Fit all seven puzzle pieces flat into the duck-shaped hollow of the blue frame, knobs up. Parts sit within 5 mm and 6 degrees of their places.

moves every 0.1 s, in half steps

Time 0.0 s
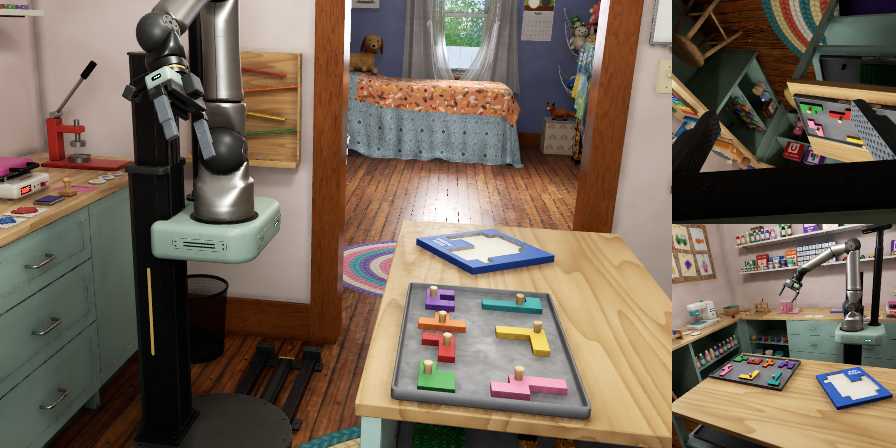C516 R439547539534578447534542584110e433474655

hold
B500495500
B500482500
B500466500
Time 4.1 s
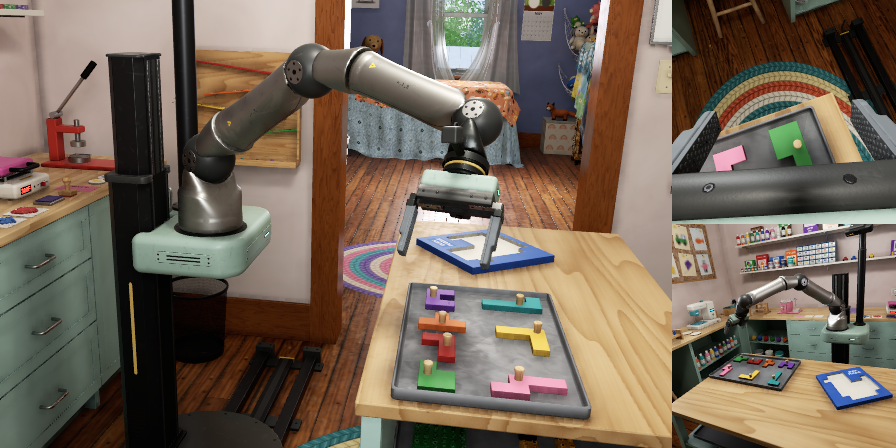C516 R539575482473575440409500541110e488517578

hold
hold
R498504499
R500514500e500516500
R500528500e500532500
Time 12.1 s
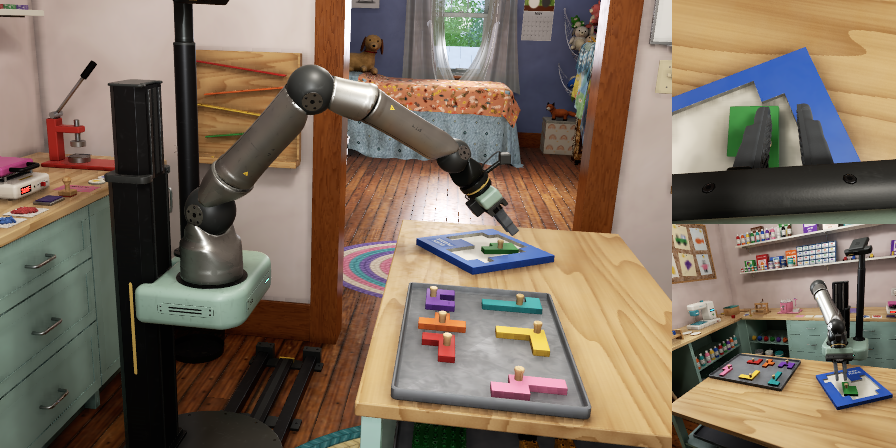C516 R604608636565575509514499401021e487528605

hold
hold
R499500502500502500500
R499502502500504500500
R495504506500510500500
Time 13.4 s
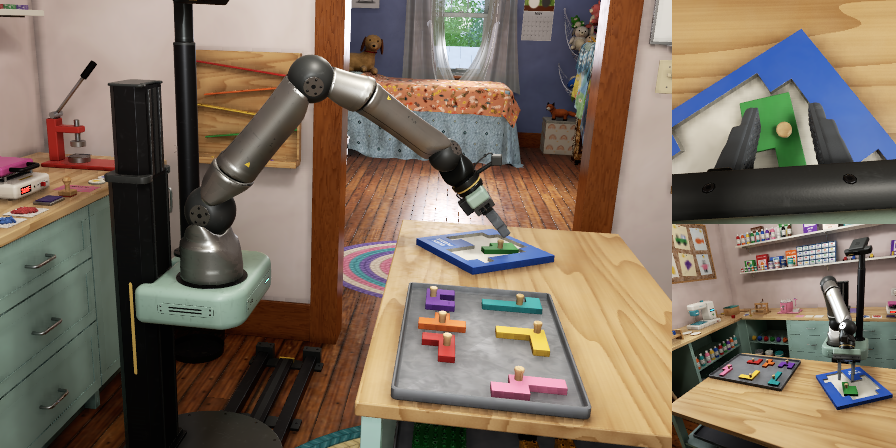C516 R601611640565576495493500400040e486524620

hold
hold
R500504500
R500512500
R500524500
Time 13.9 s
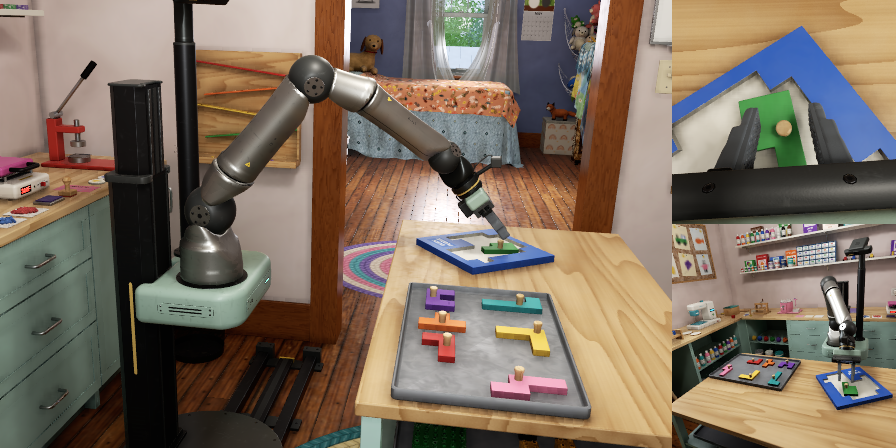C516 R601612640565576495493500400040e486524620

R500532500
R502528501
R500518500
hold
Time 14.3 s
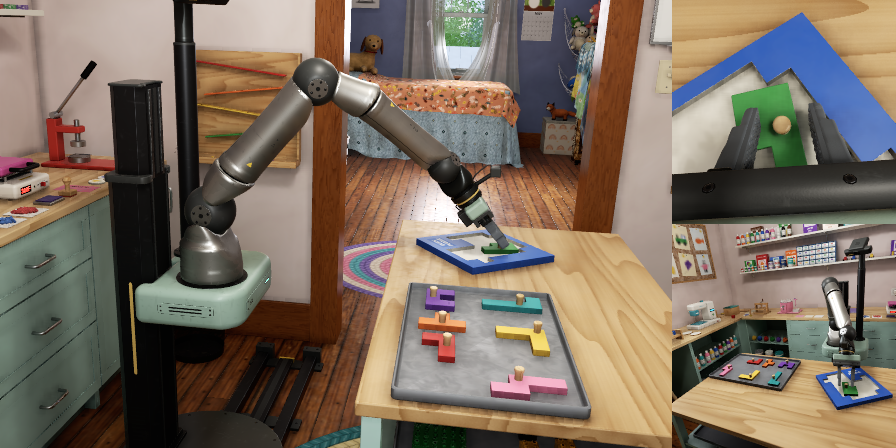C516 R601618640565576495493500400040e489525622

R499502502
hold
R500500500502500501460
hold
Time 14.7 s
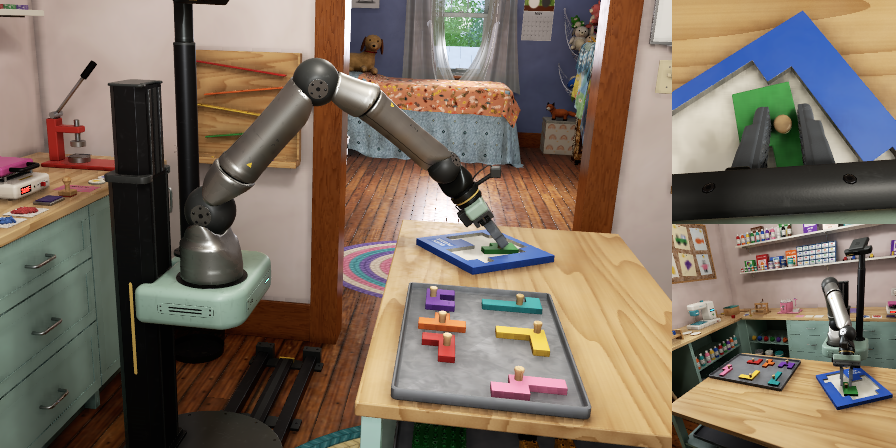C516 R601618640565576496493501400013e489525622

hold
hold
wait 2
R500494500
R500486500
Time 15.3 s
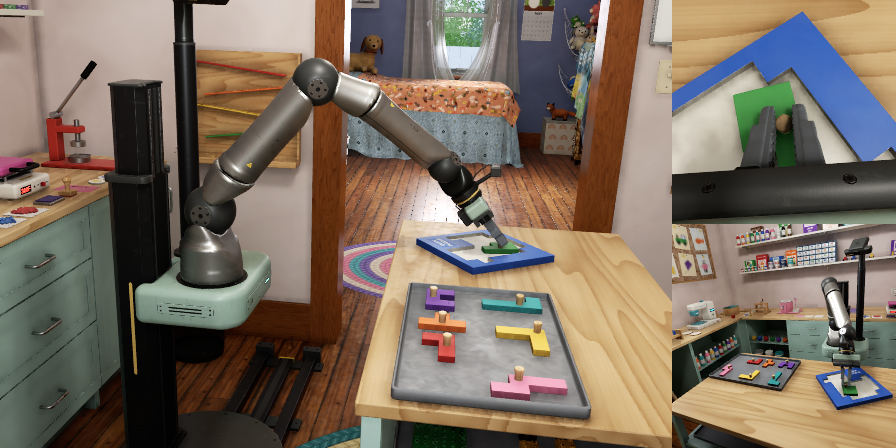C516 R601617640565576496493501400013e488525621

R500470500
R501460498500498500500
R504464495500490500500
R508476493500482500500
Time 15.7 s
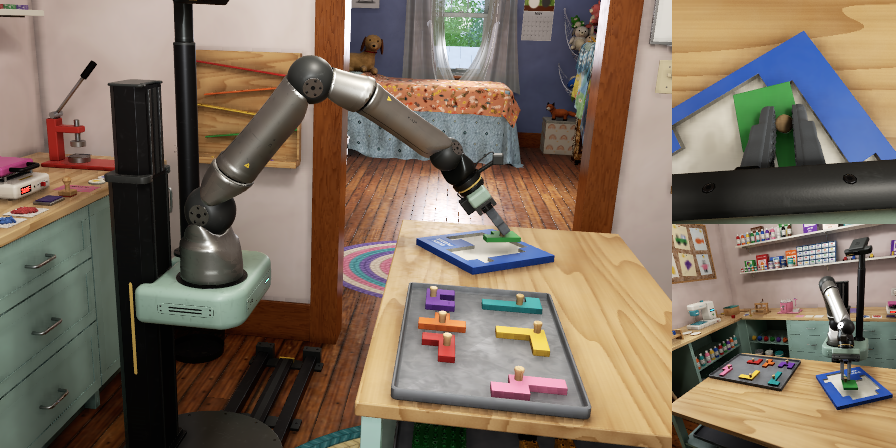C516 R601609639565576499498500400013e486524618

R510488490500474500500
R511496488500468500500
R511500486500470500500
R507500488503476500500
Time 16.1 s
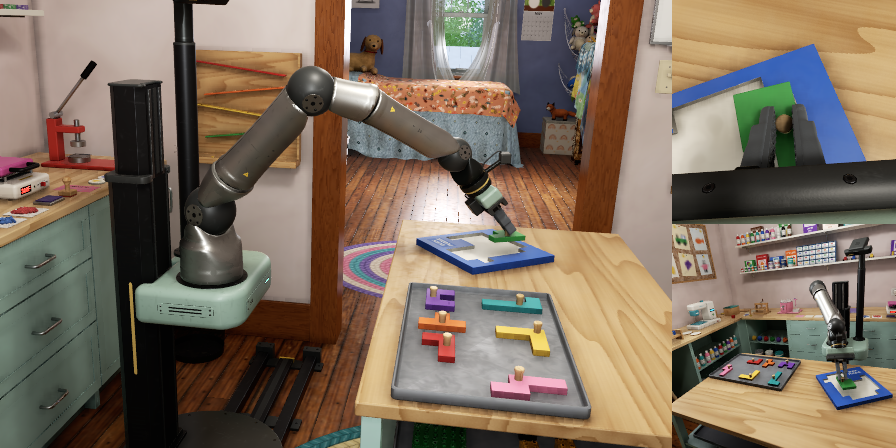C516 R603608637563577513519500402013e487528604

R505500494503484500500
R504500495500490500500
R503500500500494500500
hold
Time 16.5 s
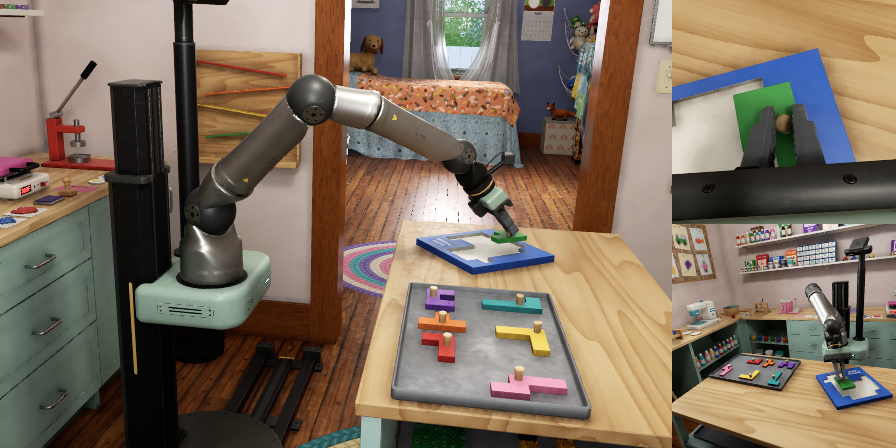C516 R604608636562576518526501403013e488532597

hold
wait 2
R498504499500498500500
R498510499500496500500
R500516500500496500500
